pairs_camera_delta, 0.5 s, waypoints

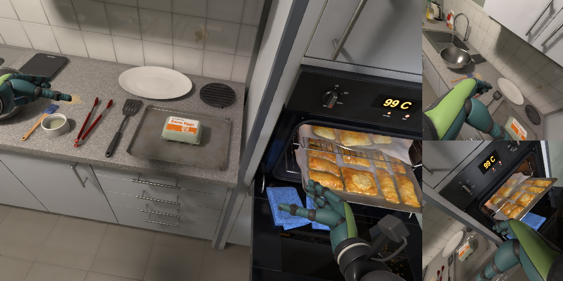R 189 118 534, -68 -32 66, 73 -26 63, 96, tips 15 -12 123, 21 106 124, 4 106 125, -13 107 122, -28 104 102. L -369 -122 593, 61 -9 79, 73 44 -52, 96, tips 15 12 123, 21 -106 124, 4 -106 125, -13 -107 122, -28 -104 102. Camera 1712, 9 -64 -76

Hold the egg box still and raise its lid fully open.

R: grip=-22 index index_x=-5 index_y=+0 index_z=+0 middle middle_x=+2 middle_y=-61 middle_z=-38 ring ring_x=+2 ring_y=-66 ring_z=-33 little little_x=+6 little_y=-55 little_z=-4
